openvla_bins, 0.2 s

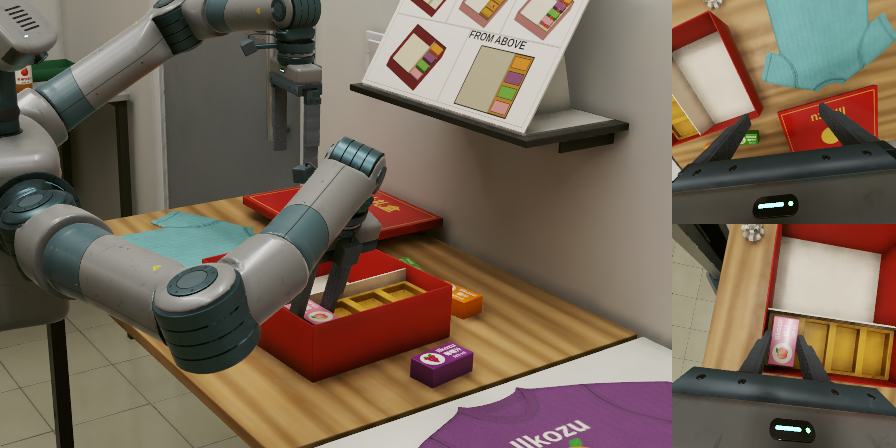R -35 128 1529, -23 78 58, 80 -18 57, 46. L -74 -127 1861, -2 94 33, -43 -31 85, 128. Base. Camera 714, 2 -94 -33

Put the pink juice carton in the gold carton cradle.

128 128 128 128 128 128 100 128 128 128 128 128 128 255 128 128 128
